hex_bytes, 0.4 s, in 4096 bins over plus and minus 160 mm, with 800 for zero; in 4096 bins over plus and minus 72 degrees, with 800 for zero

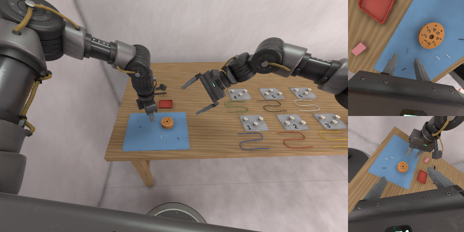R 73 387 411, -75 66 -4, -48 -50 72, 110. L -114 509 425, 0 100 0, 42 0 -91, 44. Camera 1360, 0 77 64, 100 0 0

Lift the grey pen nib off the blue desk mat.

7B37F38DD7B689CB0A0007FF800800800800800999
